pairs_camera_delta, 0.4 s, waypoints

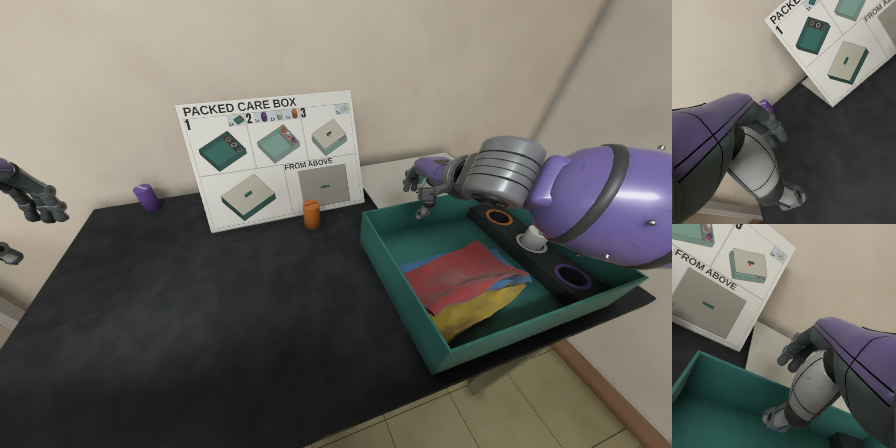R 168 -51 513, -4 50 86, -10 -86 50, 56, tips 15 11 124, 24 82 126, 6 82 126, -10 40 66. L -398 11 319, 0 74 67, 15 67 -73, 60, tips 15 -9 124, 21 -84 126, 4 -84 126, -12 -85 121. Base. Head 0 42. Camera 441, 0 -74 -67

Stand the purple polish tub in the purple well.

R: position x=+1 y=+1 z=+0 grip=+1 thumb thumb_x=+0 thumb_y=-1 thumb_z=+0 index index_x=+0 index_y=+0 index_z=+0 middle middle_x=+0 middle_y=+0 middle_z=+0 ring ring_x=+0 ring_y=+0 ring_z=+0 | L: thumb thumb_x=+0 thumb_y=+1 thumb_z=+0 index index_x=+0 index_y=+1 index_z=+0 middle middle_x=-1 middle_y=-1 middle_z=-1 | base forward=+4 left=+5 turn_left=+2.5 | head pan=+0.0 tilt=-0.1
